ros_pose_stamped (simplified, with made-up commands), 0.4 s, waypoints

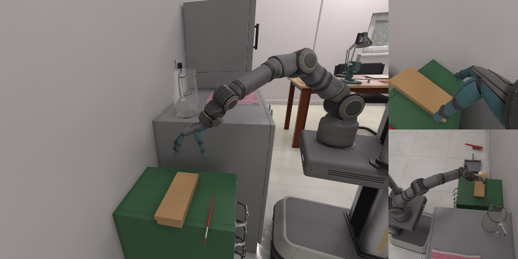R 551 386 166, -1 21 -98, 99 14 2, 81, tips 13 -10 103, 18 89 104, 3 90 105. Camera 301 907 500, 37 -84 -40, -92 -38 -5
pose: {position: {x: 0.5510, y: 0.3855, z: 0.1656}, orientation: {x: -0.651, y: -0.752, z: -0.078, w: 0.071}}
gripper: {position: 0.0806}
thumb: {thumb_x: 0.0126, thumb_y: -0.0103, thumb_z: 0.1033}
index: {index_x: 0.0178, index_y: 0.0890, index_z: 0.1043}
middle: {middle_x: 0.0034, middle_y: 0.0896, middle_z: 0.1053}

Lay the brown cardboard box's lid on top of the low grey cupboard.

pose: {position: {x: 0.5760, y: 0.4457, z: 0.0991}, orientation: {x: -0.650, y: -0.753, z: -0.082, w: 0.069}}
